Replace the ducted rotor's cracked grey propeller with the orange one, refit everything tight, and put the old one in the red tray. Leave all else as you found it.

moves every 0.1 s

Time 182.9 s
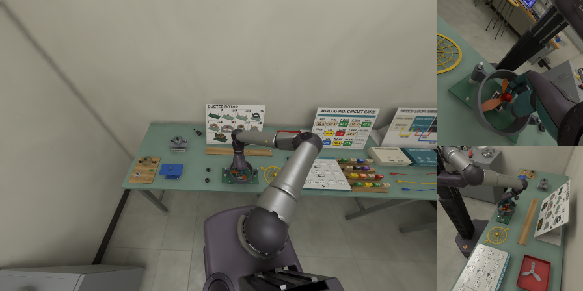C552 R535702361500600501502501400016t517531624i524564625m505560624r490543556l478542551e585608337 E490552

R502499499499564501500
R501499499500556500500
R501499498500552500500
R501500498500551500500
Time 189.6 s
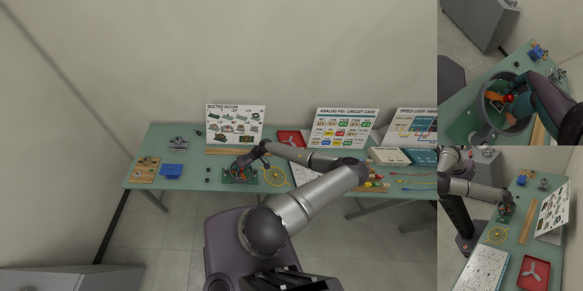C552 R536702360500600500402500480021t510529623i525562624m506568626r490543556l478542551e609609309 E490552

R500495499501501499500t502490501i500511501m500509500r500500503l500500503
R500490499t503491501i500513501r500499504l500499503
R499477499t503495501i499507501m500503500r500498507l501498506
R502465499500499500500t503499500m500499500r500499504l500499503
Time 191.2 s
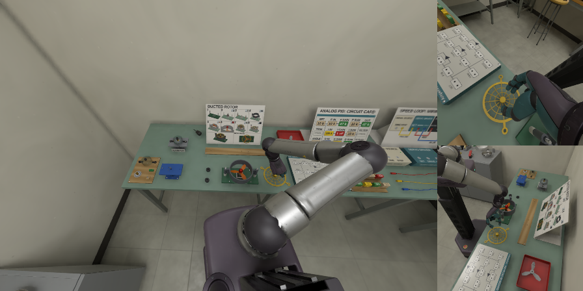C552 R593696360526588539549523416038t515520624i524573626m506574626r490541566l478539560e604588309 E490552

R510550499496443465500
R501541499497458473500
R497529499499475484500
R497519498500487491500
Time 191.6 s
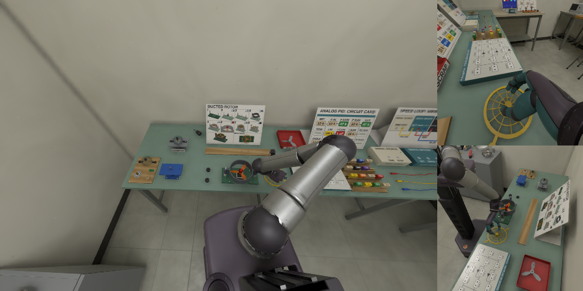C552 R595708360531582548583502444038t515520624i524573626m506574626r490541566l478539560e598596322 E490552

hold
hold
hold
hold
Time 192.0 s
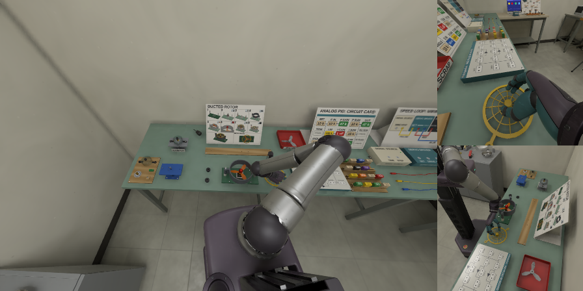C552 R594710360531581550585500448038t515520624i524573626m506574626r490541566l478539560e597598325 E490552

R500500499
hold
R500501499t500504500i500494500m500494500
R500507498
R499514498t500504500i500493499m500494499
R499518498t500504500i500493499m500494499
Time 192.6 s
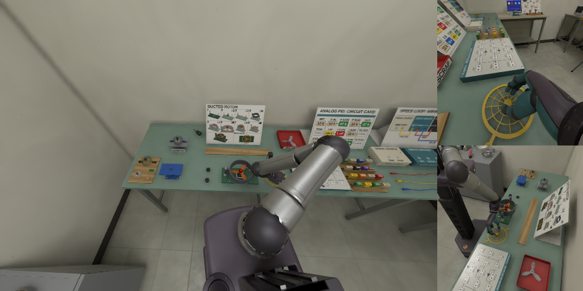C552 R594712360531581550585500448028t515524624i524567626m506568625r490541566l478539560e596600325 E490552

R499519499m500495500
R499515499t500504500i500496500m500496500
R500510499t500504500i500497500m500496500
Rt500504500i500496500m500495500
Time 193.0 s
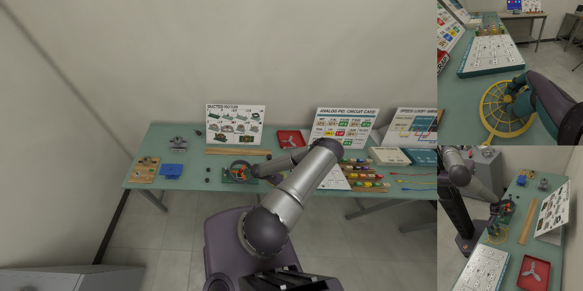C552 R594717360531581550585500448018t515528624i524561625m506562625r490541566l478539560e596604327 E490552

Rt500499500i500501500m500498500
R499501499t500507498i499498499m500498499l501500499
Rt501514496i499495498m500496497r500500497l501500497
Rt502519494i498492497m500493496
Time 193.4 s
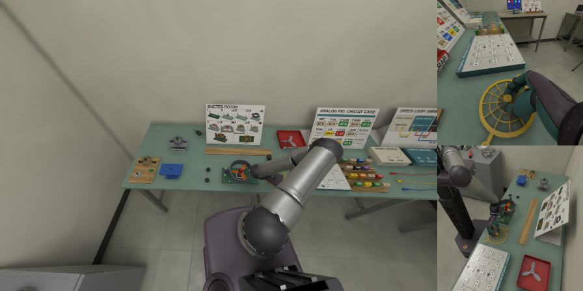C552 R594718360531581550585500448016t515529624i524561625m506561625r490541565l479539558e596605327 E490552

Rt501518495r500500497l501500497
Ri499491497m499492497r500500497l501501497
hold
Rr500500497l500500498
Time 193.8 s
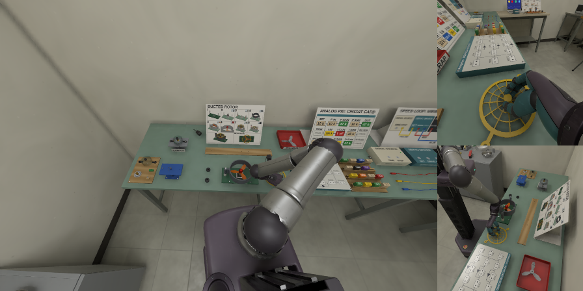C552 R594718360531581550585500448015t515530624i524560625m506560624r491540560l479540554e596605327 E490552

Rl500500498
Rr499501497l500500498
hold
R500498499
R500492499r500501499l500501499
R500482499e503486494
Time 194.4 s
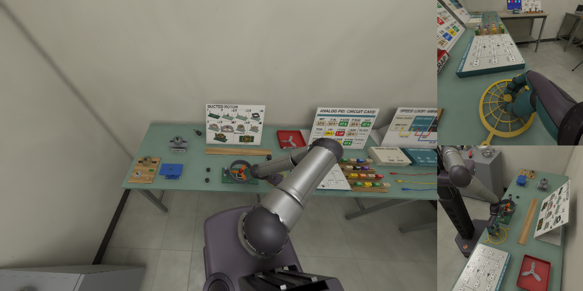C552 R594717360531581550585500448015t515530624i524560625m506560625r490541557l479540552e596604327 E490552

R500467499e505471489
R500453499r500501499l500501499e504459485
R500442499500499500500e500449482
R500436499e498443478
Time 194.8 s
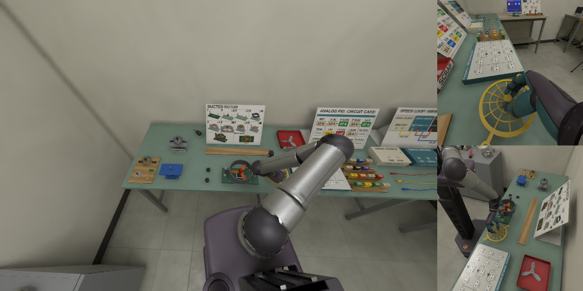C552 R594706360531581550585500448015t515530624i524560625m506560625r490542556l478541551e597594323 E490552

R499433499499498500500e495440474
R496435499499497500500e493442472
R478450499499493500500e488456485
R456467499499489500500e483474502
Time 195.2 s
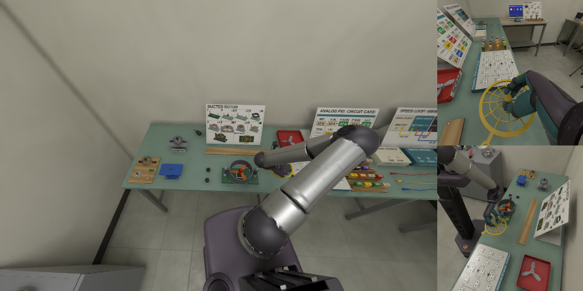C552 R593686360529582550587500450015t515531624i524560625m506560625r490543556l478542551e595576315 E490552

R438483499498484501500e479489517
R429492498498480501500e477500526
R425497498499476501500e475505530
R424499498500474500500e473509534
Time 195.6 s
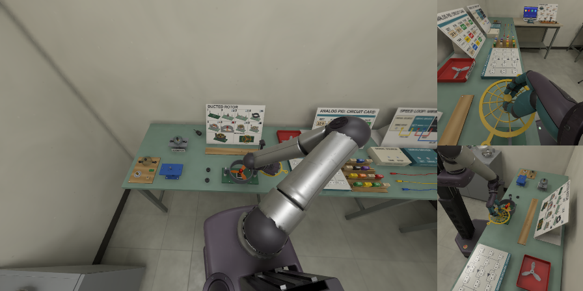C552 R575682360520583552594500465015t515531624i524560625m506560625r490543556l478542551e589574322 E490552

R425500498501473500500e469512535
R426500498501474500500e467514536
R432502498502477500500
R440504498502481500500
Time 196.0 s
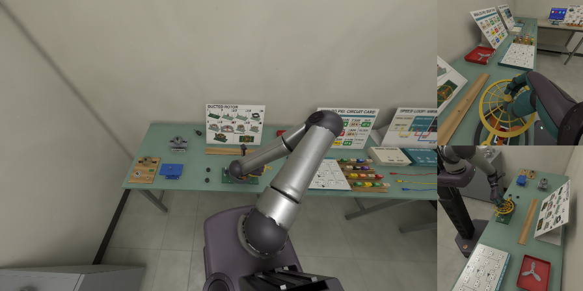C552 R549682361503582557600499495015t515531624i524560625m506560625r490543556l478542551e579578333 E490552

R454509498502487500500
R468511498502491500500
R481512498
R491509498
